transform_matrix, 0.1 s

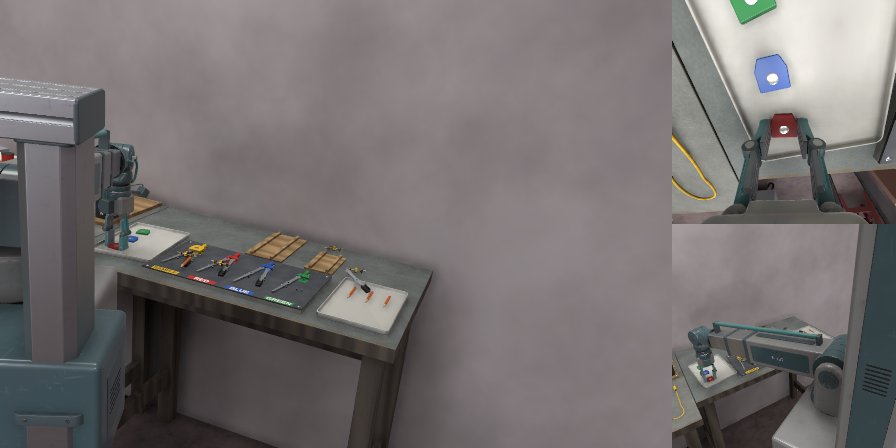R 670 -12 19, 0 0 -100, -50 -86 0, 33. Base. Camera -797 -334 607, 94 -16 -31, -12 -98 13
matrix: 0.864 -0.503 0.001 0.670 -0.503 -0.864 -0.001 -0.012 0.002 0.000 -1.000 0.019; gripper: 0.033
base: 0.000 0.000 0.000

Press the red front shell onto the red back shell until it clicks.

matrix: 0.864 -0.503 0.002 0.670 -0.503 -0.864 -0.002 -0.012 0.002 0.001 -1.000 0.019; gripper: 0.026
